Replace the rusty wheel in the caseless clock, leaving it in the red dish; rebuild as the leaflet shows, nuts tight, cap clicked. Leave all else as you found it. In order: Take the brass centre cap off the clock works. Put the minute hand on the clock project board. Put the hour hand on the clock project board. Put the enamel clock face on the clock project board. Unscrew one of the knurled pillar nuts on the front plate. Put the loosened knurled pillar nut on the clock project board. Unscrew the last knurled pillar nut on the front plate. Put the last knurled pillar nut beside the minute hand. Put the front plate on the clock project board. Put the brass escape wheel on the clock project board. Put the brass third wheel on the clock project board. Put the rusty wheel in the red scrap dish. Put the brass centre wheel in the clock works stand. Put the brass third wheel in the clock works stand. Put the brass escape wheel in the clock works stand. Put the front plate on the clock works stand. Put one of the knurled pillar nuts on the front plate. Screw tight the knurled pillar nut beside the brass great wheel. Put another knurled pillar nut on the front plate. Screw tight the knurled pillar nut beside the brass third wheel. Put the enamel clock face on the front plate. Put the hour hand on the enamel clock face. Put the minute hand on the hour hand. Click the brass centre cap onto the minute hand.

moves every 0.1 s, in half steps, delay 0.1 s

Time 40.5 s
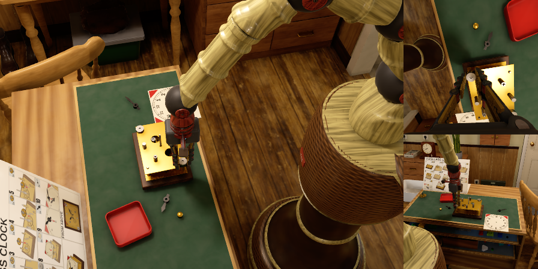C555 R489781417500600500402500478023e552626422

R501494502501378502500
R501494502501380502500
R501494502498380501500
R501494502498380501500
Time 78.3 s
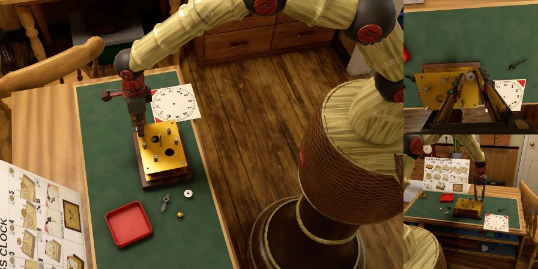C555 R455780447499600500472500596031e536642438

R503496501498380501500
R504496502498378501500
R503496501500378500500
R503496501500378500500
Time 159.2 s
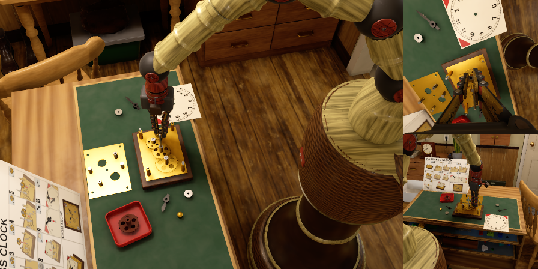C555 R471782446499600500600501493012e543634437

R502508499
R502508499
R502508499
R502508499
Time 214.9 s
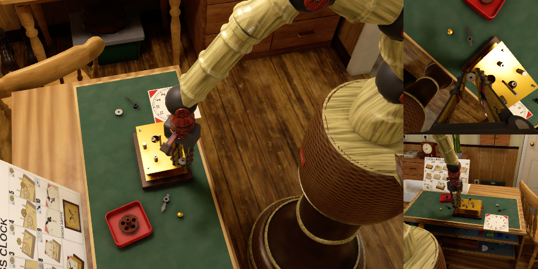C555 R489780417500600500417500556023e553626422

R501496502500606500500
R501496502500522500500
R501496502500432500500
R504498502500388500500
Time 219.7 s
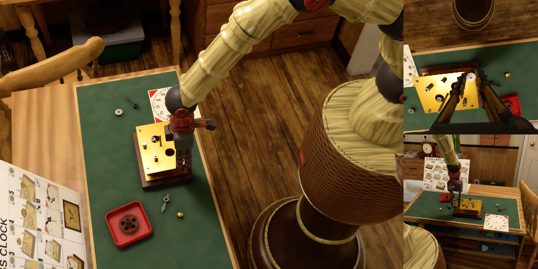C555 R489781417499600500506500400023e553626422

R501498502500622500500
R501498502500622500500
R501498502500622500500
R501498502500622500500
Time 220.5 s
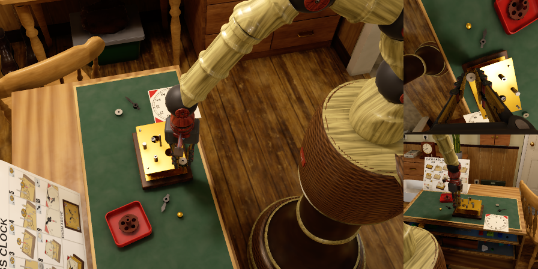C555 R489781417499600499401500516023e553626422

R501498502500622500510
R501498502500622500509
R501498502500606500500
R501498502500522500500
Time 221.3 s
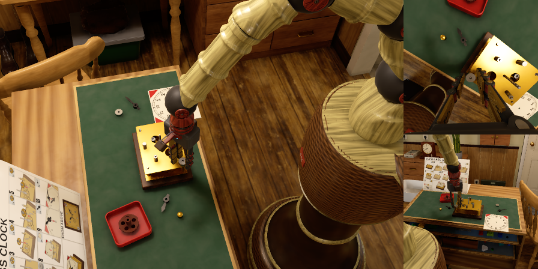C555 R489781417499600500416500555032e553626422

R502496503500378500500
R502496503500378500500
R502498503500378500500
R501498502500380500500
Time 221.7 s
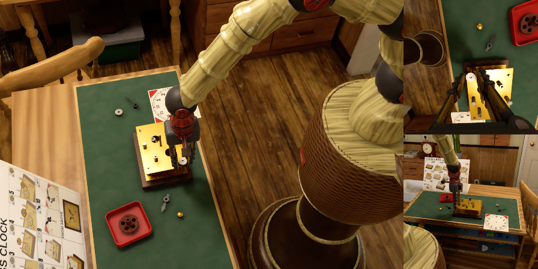C555 R489781417499600500405499469032e553626422

R501496502498380501500
R502496503498378501500
R504496502500378500500
R502498503500380500500
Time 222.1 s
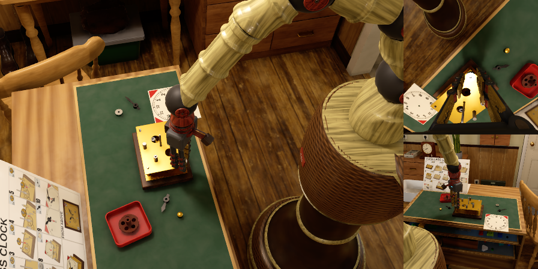C555 R489781417499600499465499406032e553626422

R501496502500380500500
R501498502500378500500
R501496502501378502500
R501498502501378502500
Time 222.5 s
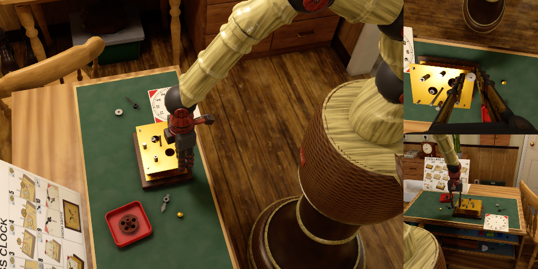C555 R489781417500600500551500414032e553627422

R503496501500380500500
R503496501500380500500
R501496502498378501500
R502498503500378500500
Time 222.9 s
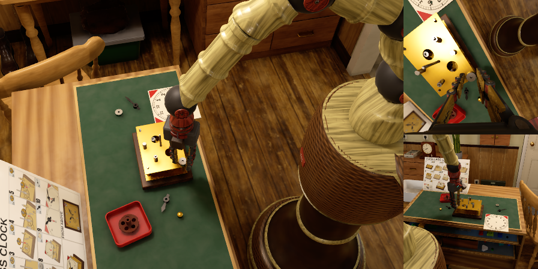C555 R489781417499600500599501485032e553626422

R502498503500380500500
R503496501500380500500
R503496501498378501468
R503496501498378501500
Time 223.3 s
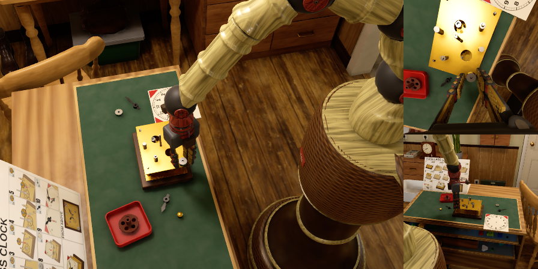C555 R488781417500600500574500567032e553627422

R504498502500388500500
R502496503501428502500
hold
R503496501500496500500
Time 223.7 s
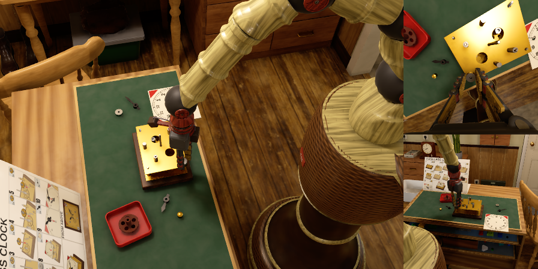C555 R489781417499600500518500598025e553627422

hold
R501496502
hold
hold
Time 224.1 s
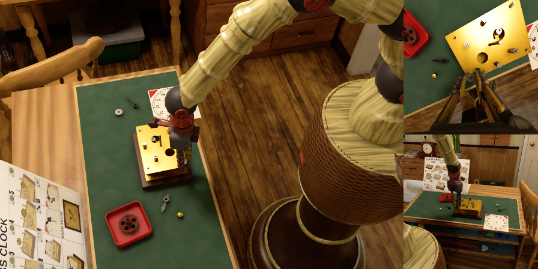C555 R489781416500600500517500598023e553627422

hold
hold
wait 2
R499496503498550501500
R499496503498600501500
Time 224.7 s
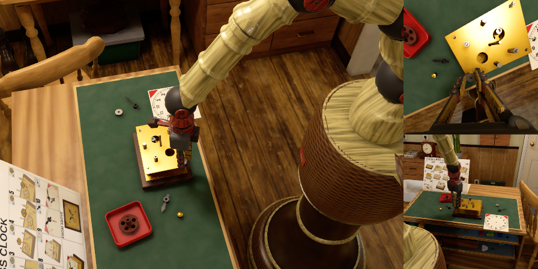C555 R489781416500600500521500598023e553627422

R499496503500620500500
R499496503500622500500
R499496503500622500500
R499496503500622500500
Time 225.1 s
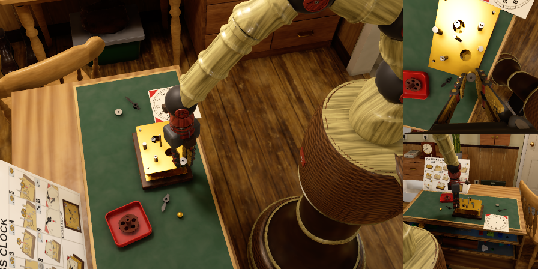C555 R489781417500600500588501547023e553627422

R499496503500622500500
R499496503500622500500
R499496503500622500500
R499496503500624500500
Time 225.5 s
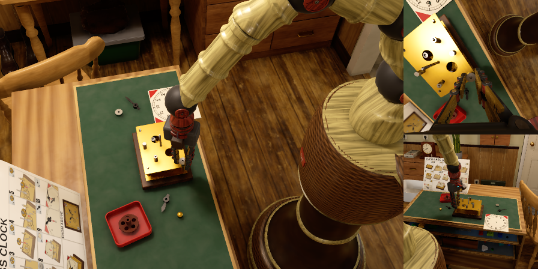C555 R489781417499600500592500462023e553627422

R501496502500624500500
R501496502500622500500
R501496502500622500500
R501496502500622500500
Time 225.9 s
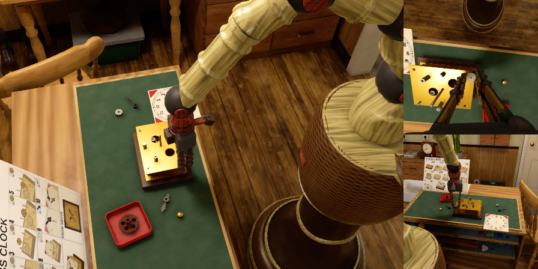C555 R489781417500600500528500404023e553627422

R501496502501622502500
R501496502501624502500
R500496500500624500500
R500496500498622501500
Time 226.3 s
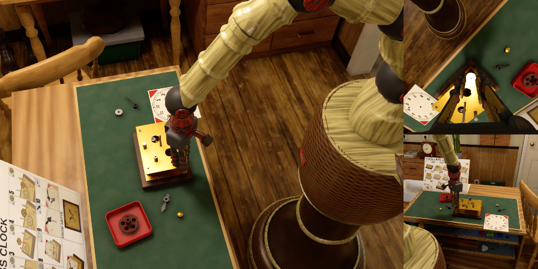C555 R489781417500600500443500418023e553627422

R500496500498622501500
R500496500500620500500
R501496502500464500500
hold
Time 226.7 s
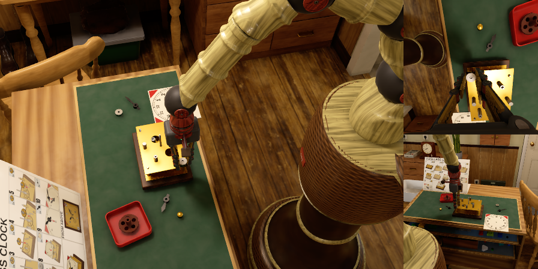C555 R489781416500600500402500482023e552627422

hold
hold
hold
R502498503498528501500
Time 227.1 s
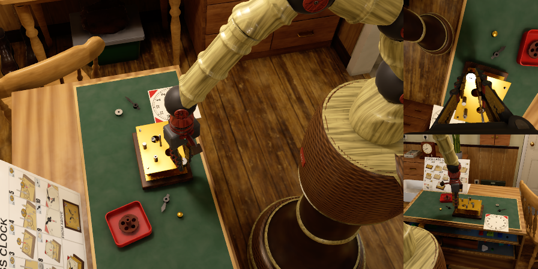C555 R489781416500600500416500446023e552627422

R502498503498558501500
R502498503500572500500
R502496503500572500500
R502496503500574500500
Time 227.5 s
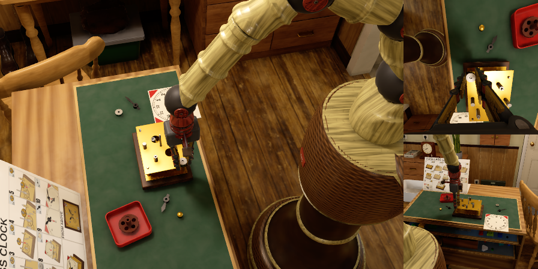C555 R489781416500600499402500482023e552627422

R502498503500570500500
R502498503500546500500
hold
hold
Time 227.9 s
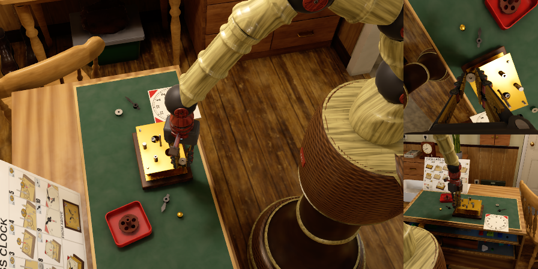C555 R489781416500600498402500519023e553627422

hold
R503496505500504500514
hold
hold
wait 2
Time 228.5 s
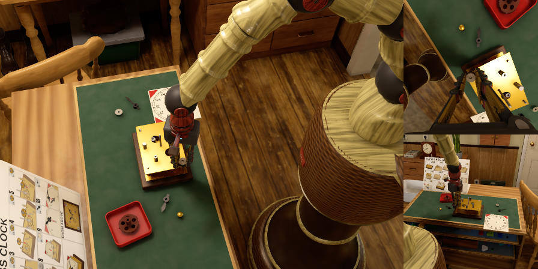C555 R489781417500600498402500520026e553626422

R503498501
hold
hold
hold
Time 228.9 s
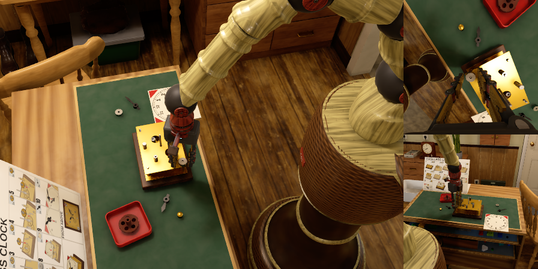C555 R489781417500600499402500521037e553627422

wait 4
R504498502
hold
hold
R501474504501496502500
R497448509501490502500
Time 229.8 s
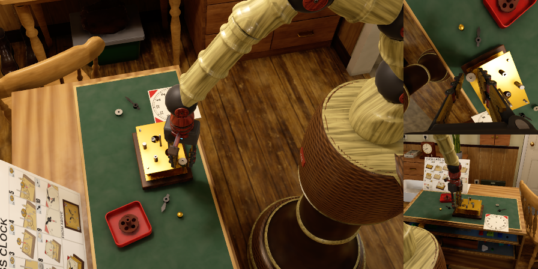C555 R489781417500600499402500521037e553627422

R482424524501468502500
R469422540500442500500
R451438556500428500500
R438462570500424500500
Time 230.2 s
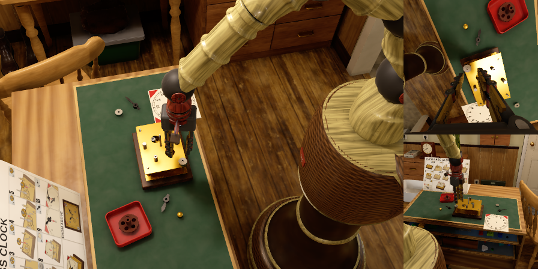C555 R485768421498600499400498498037e558620425

R431484577502424499500
R428492579501422502500
R432502579501422502500
R434508577501422502500
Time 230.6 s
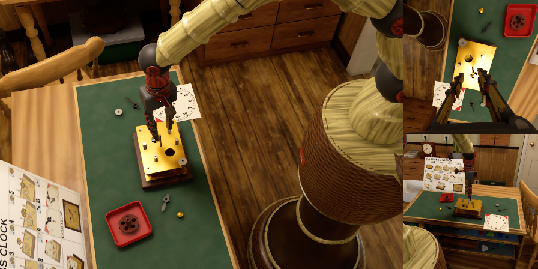C555 R470764436499600499417499445037e551624432

R437524575501424502500
R437538571502424503500
R438548570502422503500
R437550568502422503500
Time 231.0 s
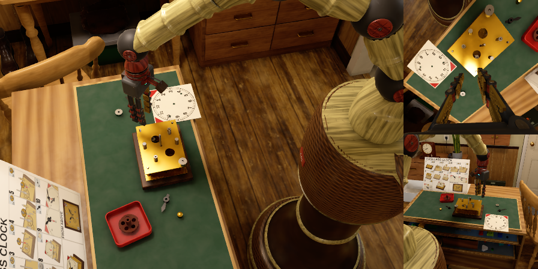C555 R456769452500600499460499409037e541636440

R439554567501422502500
R440556566502424503500
R441558563501424504500
R446556560501426504500
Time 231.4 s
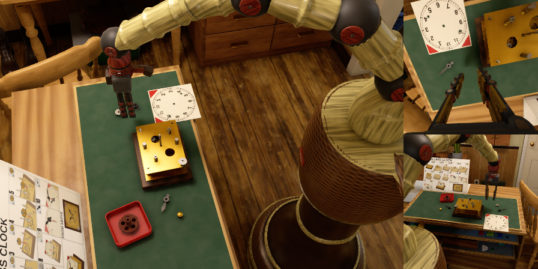C555 R442781466500600499515499401037e530654448

R461550543502444503500
R477538527502466503500
R489518509502484503500
hold
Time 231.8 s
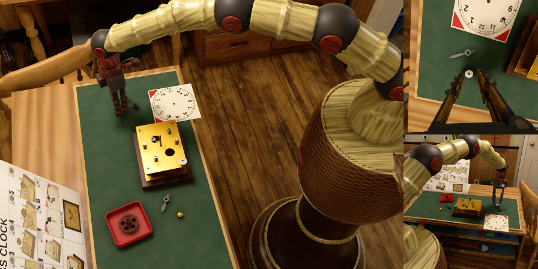C555 R433792477500600499554499416037e524671454

hold
hold
R503498498
hold
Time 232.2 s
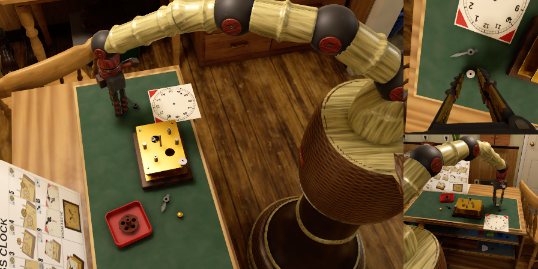C555 R433793477499600499556500417037e524671454

R502498496
hold
R504496495
hold
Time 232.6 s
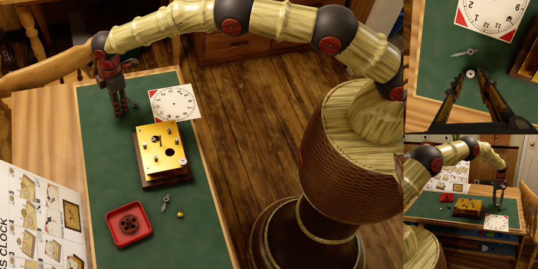C555 R433793477499600499556500417037e524672454

hold
R502496499
R500504500
R501520502
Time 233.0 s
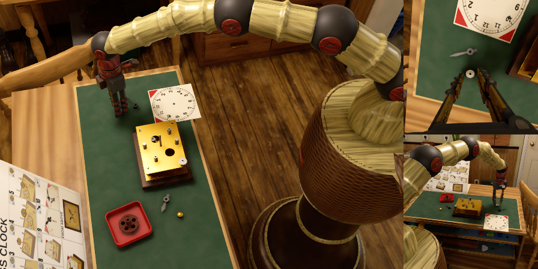C555 R433793476499600499556500417037e524672454

R501528502500500500479
R501520502
R502508499
hold
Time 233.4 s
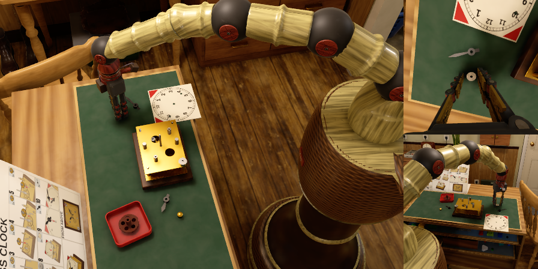C555 R432799477499600499556500417036e523676454

hold
hold
hold
hold
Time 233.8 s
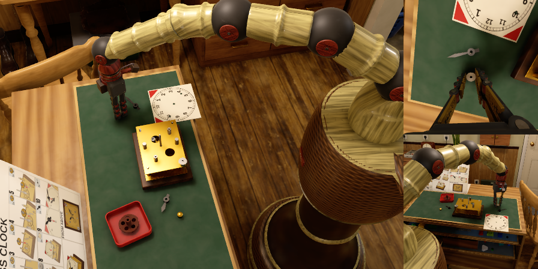C555 R432799477499600499556500417024e523676454

hold
R503496498500500500490
hold
hold
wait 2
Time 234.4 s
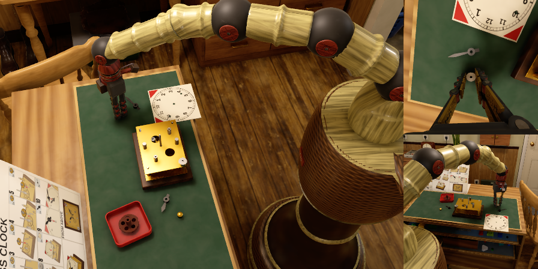C555 R432799477499600499556500417023e523676454

R504494499
hold
hold
R503494498
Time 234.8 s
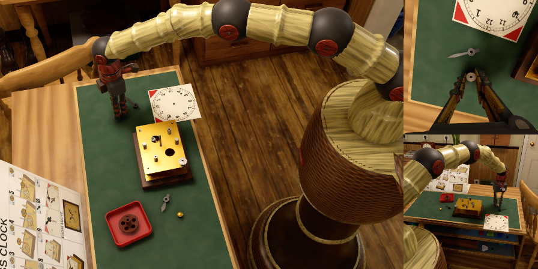C555 R433799477499600499556500417023e523676454

hold
R502492496500498500500
R506478494500488500500
R511460488500476500500
R520450475501448502500
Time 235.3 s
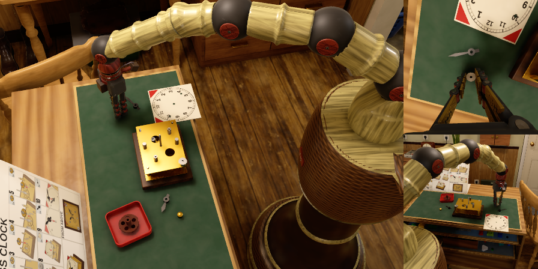C555 R433796476499600499560500420023e523675454

R531450463500424500500
R533452456502410499500
R532454457502408499500
R532456457500408500500
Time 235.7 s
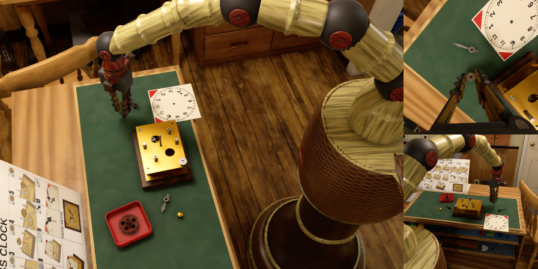C555 R438786469498600500594502465023e527662450

R530456459499408498500
R532456457499408498500
R533460456500408500500
R537470451500408500500
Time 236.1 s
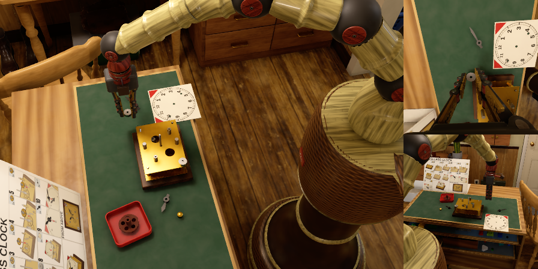C555 R444778460499600499595502531023e532650445

R539478450502410499500
R538486449500412500500
R536490452499418498500
R526498466499440498500
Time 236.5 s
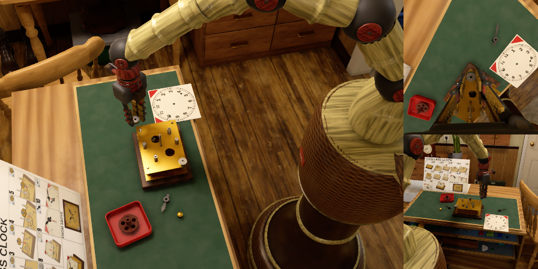C555 R452775450498600500556501583023e537641440

R515506483500468500500
R508510494500488500500
R503508501
hold
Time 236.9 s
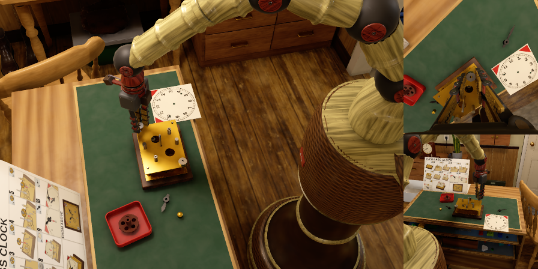C555 R455776446499600500537500593023e538640437

hold
hold
hold
hold
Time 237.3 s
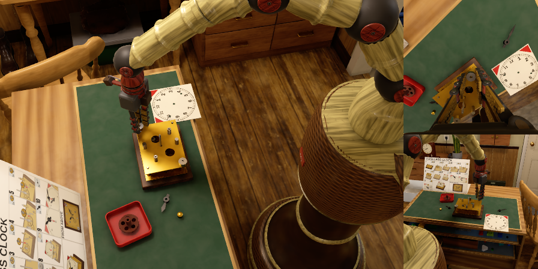C555 R454777446499600500537501593023e538640437

hold
hold
R501498502
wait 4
R503500501
R503502501
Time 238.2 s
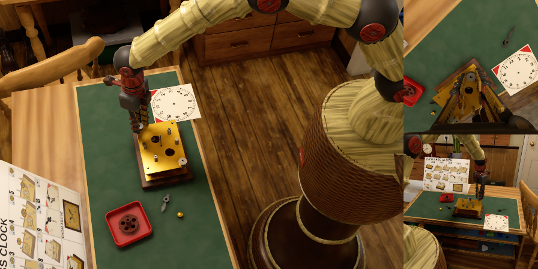C555 R454777446499600500537501593023e538641437

R503504501
R503504501
R503506501
R503506501
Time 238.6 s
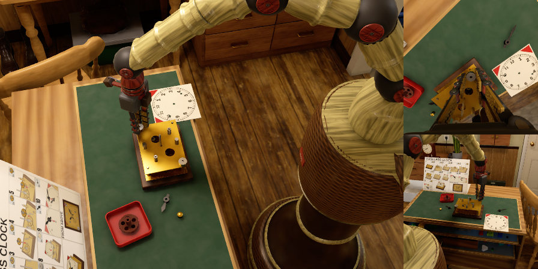C555 R454779446499600500537501593023e537641437

R503506501
R503502501
R503496501
hold
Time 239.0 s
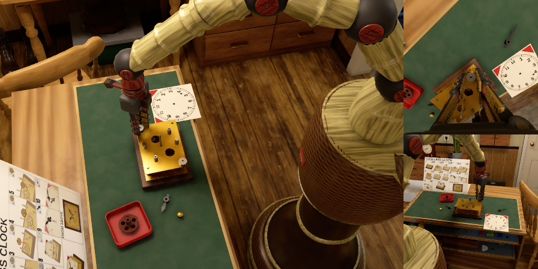C555 R454780446499600500537501593023e537642437

hold
hold
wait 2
R501498502498548501500
R501498502498598501500
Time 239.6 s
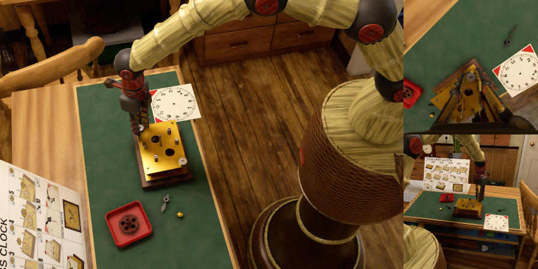C555 R454780446499600500537500593023e537642437

R501498502500620500500
R500498500499620498500
R501498502498620501500
R501498502500620500500
